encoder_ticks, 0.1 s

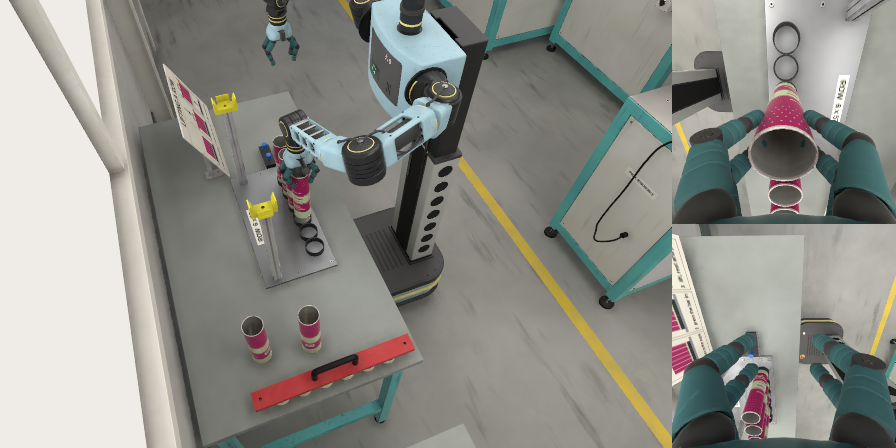R joints 72 107 -75 129 -87 86 22, 314 -419 1071, 0 0 -100, -100 0 0, 59, tips 19 -38 131, 19 38 131, -19 38 131, -19 -38 131. L joints 92 29 -109 107 -93 72 78, 412 67 972, -1 1 -100, 100 0 -1, 39, tips 19 27 130, 19 -28 130, -19 -28 131, -19 27 131. Torso joints 802. Base. Camera 653 1019 2079, -21 -55 -81, -94 35 0
2873,3268,1200,3517,1059,3023,2302,59,19,-38,131,19,38,131,-19,38,131,-19,-38,131,3096,2375,804,3261,987,2869,2938,39,19,27,130,19,-28,130,-19,-28,131,-19,27,131,802,0,0,2048

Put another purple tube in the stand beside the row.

2873,3267,1200,3517,1060,3023,2302,60,19,-38,131,19,38,131,-19,38,131,-19,-38,131,3083,2363,799,3247,974,2855,2942,23,18,18,128,19,-12,126,-19,-12,127,-19,13,127,802,0,0,2048
